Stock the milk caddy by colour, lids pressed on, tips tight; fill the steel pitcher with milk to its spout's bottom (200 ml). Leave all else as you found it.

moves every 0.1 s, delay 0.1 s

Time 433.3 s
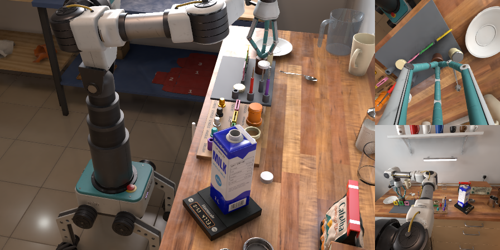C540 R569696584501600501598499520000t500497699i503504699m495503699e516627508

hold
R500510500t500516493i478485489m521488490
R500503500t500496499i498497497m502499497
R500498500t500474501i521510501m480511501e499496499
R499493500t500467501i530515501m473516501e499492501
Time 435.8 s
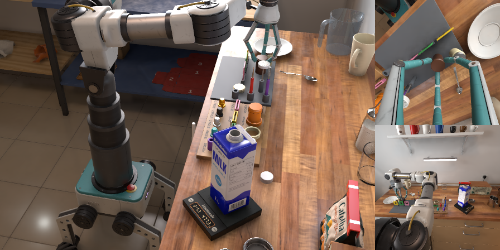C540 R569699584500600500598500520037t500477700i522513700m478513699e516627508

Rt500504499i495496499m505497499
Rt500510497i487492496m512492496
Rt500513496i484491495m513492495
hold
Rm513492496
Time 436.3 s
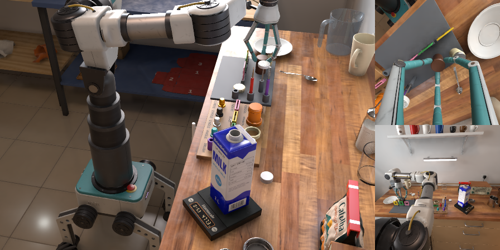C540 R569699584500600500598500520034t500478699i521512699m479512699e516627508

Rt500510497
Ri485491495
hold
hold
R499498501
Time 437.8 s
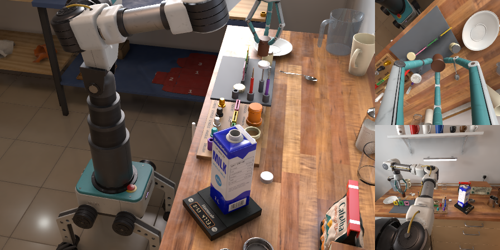C540 R568674576500600500598500520034t500478699i521512699m479512699e512615504

R487465437
R486474432e475493447
R485483430e473497446
R485489429e471500447
R486499429e470506448
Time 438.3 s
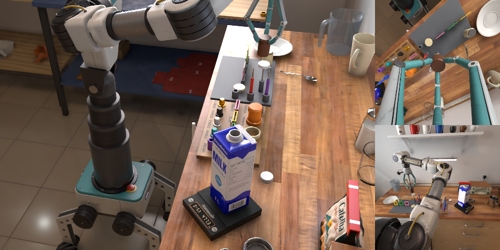C540 R562664549501600500598499520034t500479699i521512699m479513699e502612483

R487510432
R488527440
R490543452
R493556469
R495563484
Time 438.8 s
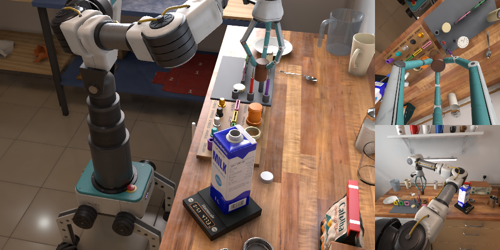C540 R558675526500600500598500520034t500479699i521512699m479513699e491620465

R497556494
R498543499
R499525501e499512496
Re498504497
hold
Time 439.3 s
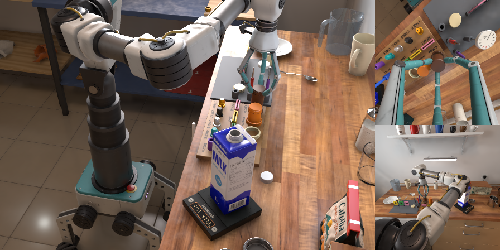C540 R557692524500600500598500520034t500479699i521512699m479513699e490628462

hold
hold
R499499501
hold
hold
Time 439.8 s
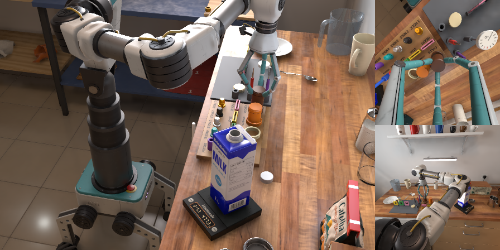C540 R557692524500600500598500520034t500479699i521512699m479513699e490628462

R498500501
R497502500500500499500t500514496i478489492
R496504500
R497505500
R498506501500500499500
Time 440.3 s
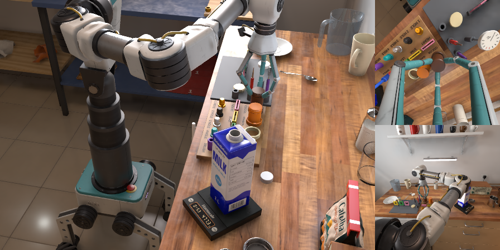C540 R556694524501600500598499520034t500479699i520513699m479512699e489629461

R499506502
R499506502
R499506501
R499506501
R499507501
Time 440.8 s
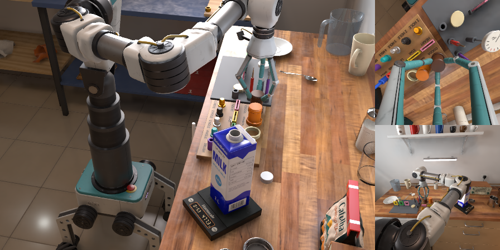C540 R556697524501600500598499520034t500479699i520513699m479512699e489630461

R499507501
R499506501
R499499501
Ri479488492m522490492
hold
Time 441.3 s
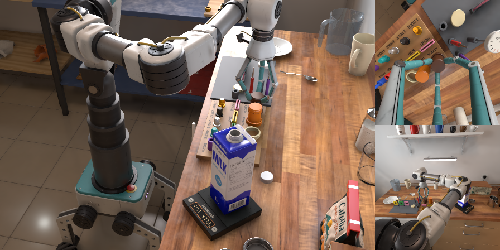C540 R556698524502600500598498520034t500479699i520513699m479512699e489631461

hold
hold
hold
R499498501t500512497i481489494m519490494
Rt500505499i491495498m509496498
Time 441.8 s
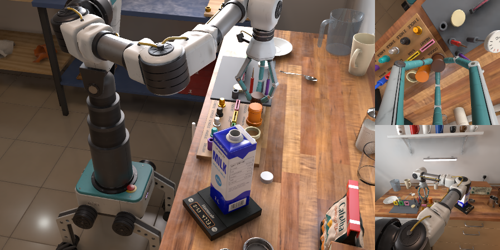C540 R556698524501600500598499520034t500479699i521512699m479513699e489631461

Rt500499500i500501500m499500500
R500498501i501501500m499501500
Rt500499500i501501500m499501500
Rt500498500i501501500m499501500
R499498502t500496500i503501500m497502500
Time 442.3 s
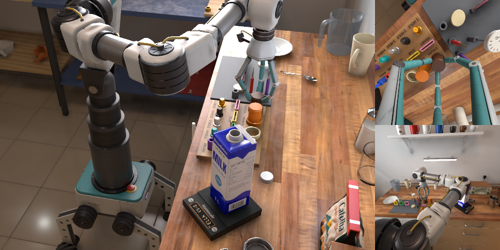C540 R556697524501600500598499520039t500476699i523514699m477514699e489631461

Rt500494500i504502500m496502500
Rt500497500i501500500m499500500
R499492501t500494500i504502500m496501500
R499482502t500491500i506503500m493503500
R498465505500502500500
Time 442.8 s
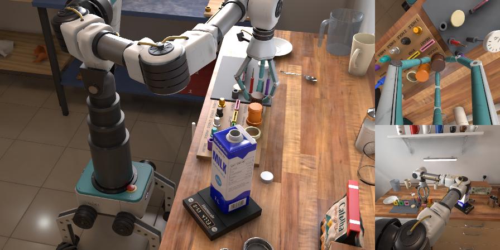C540 R556696524501600500598499520053t500467699i529517700m471516699e489630461

R497449510500505500500i504502500
R493440521500511500500e504468513
R489439534500517500500
R484450548500525501500
R481466560500532501500
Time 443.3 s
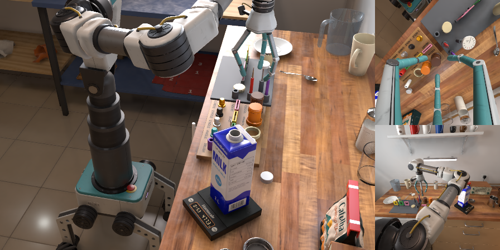C540 R554675533502600500600498504062t500463699i532519699m468519699e492618467

R481491563500534501500
R481516561500533501500e518491528
R485540548500526501500
R489557533500518501500
R494567518501510500500
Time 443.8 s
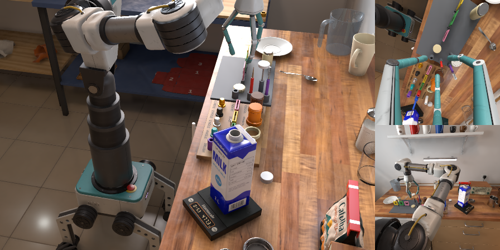C540 R548681554500600499593500464062t500463699i532519700m468519699e499615477

R496570508501505500500
R498562503e505533494
R498549502e503525495
R498531502
hold
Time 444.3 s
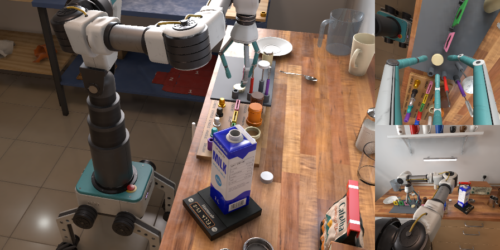C540 R547704556500600500592500460062t500463699i532519700m468519699e502627477

R499506501
hold
hold
hold
hold
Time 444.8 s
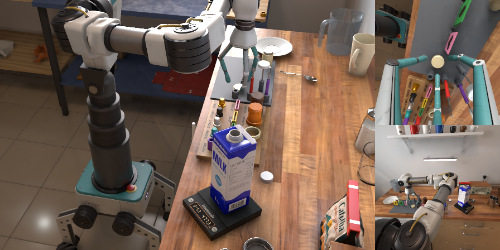C540 R547706556500600500592500460062t500463699i532519700m468519699e502628476

R500503501t500503500i497498500m503498500
R500508502t500504500i496498500m504498500
R500511502i496498500m504498500
R500512502t500504500i496498500m504498500
Rt500504500i496497500m504498500
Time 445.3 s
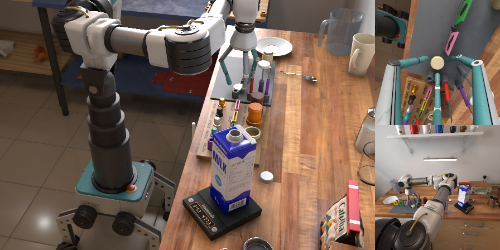C540 R548709556500600500592500460053t500467699i528516700m472516699e503629477

Ri496497500m504498500
R499501501t500504500i496497500m504498500
Rt500504500i495498500m504498500
Ri495498500m504498500
Rt500504500i495498500m504498500
